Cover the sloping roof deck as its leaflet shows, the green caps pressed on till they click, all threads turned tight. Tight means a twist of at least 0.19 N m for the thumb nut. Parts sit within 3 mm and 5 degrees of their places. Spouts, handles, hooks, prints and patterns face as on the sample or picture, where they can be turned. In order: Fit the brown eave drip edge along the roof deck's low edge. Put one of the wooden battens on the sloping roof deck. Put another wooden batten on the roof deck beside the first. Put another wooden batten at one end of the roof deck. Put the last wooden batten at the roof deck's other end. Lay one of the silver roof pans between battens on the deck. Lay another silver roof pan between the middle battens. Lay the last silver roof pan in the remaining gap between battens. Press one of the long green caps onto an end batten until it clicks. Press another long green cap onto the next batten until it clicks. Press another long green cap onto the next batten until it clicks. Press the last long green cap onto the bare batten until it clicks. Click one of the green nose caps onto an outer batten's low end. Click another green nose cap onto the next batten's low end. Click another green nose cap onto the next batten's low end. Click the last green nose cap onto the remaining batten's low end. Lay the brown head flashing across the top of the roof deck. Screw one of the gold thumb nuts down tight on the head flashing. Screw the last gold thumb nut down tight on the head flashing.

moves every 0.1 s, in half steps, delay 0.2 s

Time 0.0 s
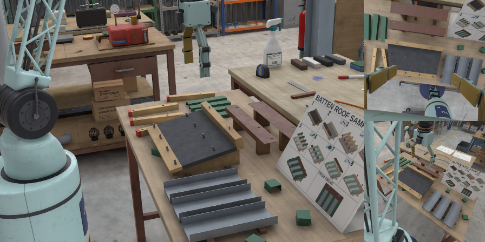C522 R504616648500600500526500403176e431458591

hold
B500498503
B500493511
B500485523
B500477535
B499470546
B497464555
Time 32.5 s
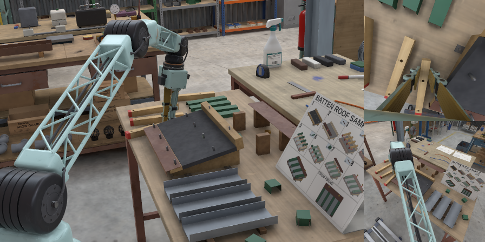C522 R473697729485598492546500411027e449581628

R500496500
R500476500
R500452500
R502422496
R506406491
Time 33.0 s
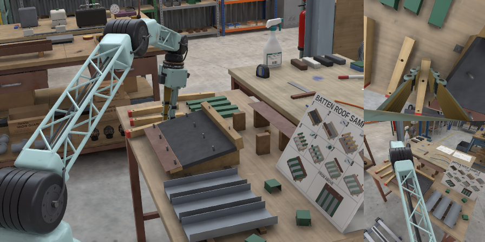C522 R473692729485599492546500411027e449579627

R514404474
R524412456
R537438435500504500500
R544460421502510496500
R547482412501510494500
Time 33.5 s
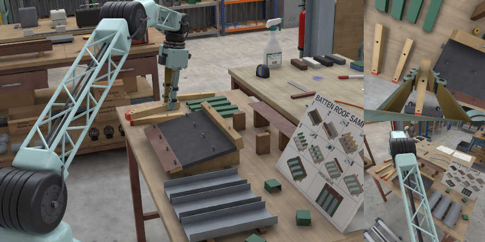C522 R477672722485599493546501411027e449565621

R549492406500510493500
R551502407500508493500
R553504406497508492500
R551502407497508492500
R551502407498508494500
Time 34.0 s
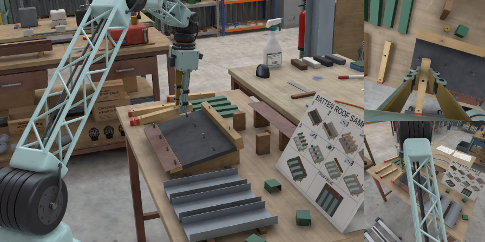C522 R491669696491600498537502407027e454537599

R551500407498506494500
R551502407498508494500
R547504412498508494500
R547502414498508494500
R541502428498506494500
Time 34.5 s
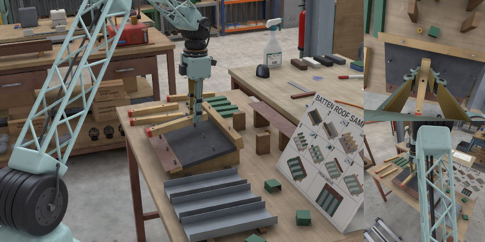C522 R504670671496600501530502405027e457524583

R533502440497504495500
R521500460497504495500
R514500474
R507500488
hold
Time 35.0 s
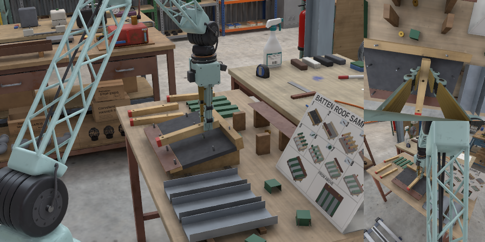C522 R512671657500600501526501403027e459518575

hold
R503506505
R508512505499500503500
R507518503
R506518501
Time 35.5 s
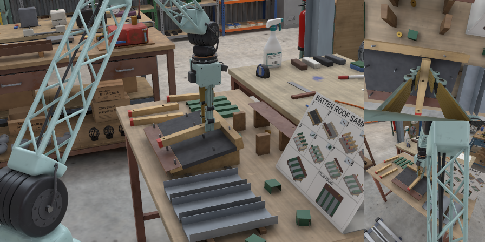C522 R513672657500600500526500403027e460519576

R503522501
R504524502
R503516501
hold
hold
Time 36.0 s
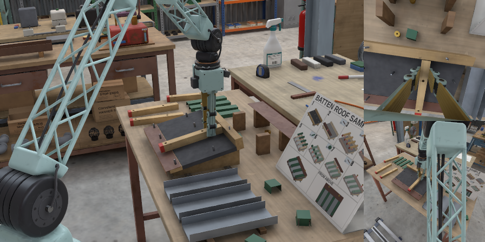C522 R514677657499600500526500404027e463522578

hold
R500502500500500500513
hold
hold
R500500500
hold
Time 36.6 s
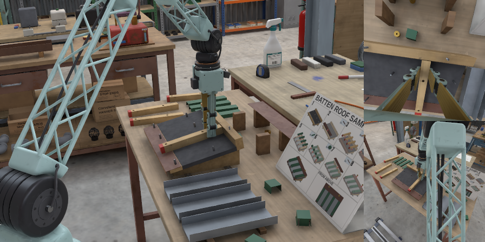C522 R514677657499600500526500404040e463522578

hold
R500492500
R500478500
R500458500
R500442500
R500440500
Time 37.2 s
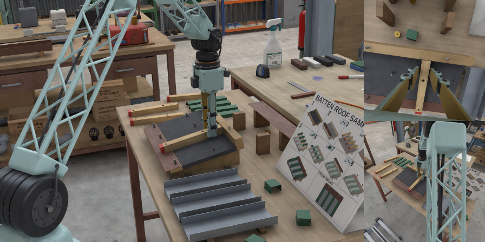C522 R514675657499600500526500404040e462521578

R500452500
R501470502
hold
hold
R500502500
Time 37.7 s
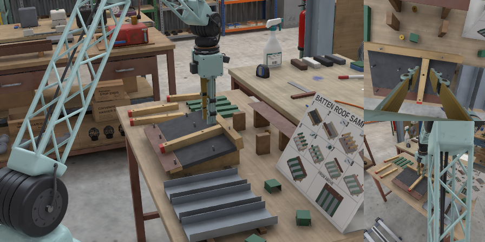C522 R514662657500600500526500404040e459516573

hold
B502501500
B507506500
B514513500
B521520500
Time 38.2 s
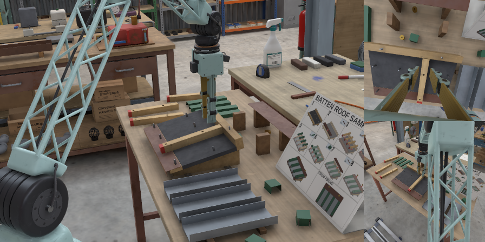C522 R514662658499600500526500404040e459516574

B528527500
B534532500
R501500502 B539537500
B543541500
B547545500
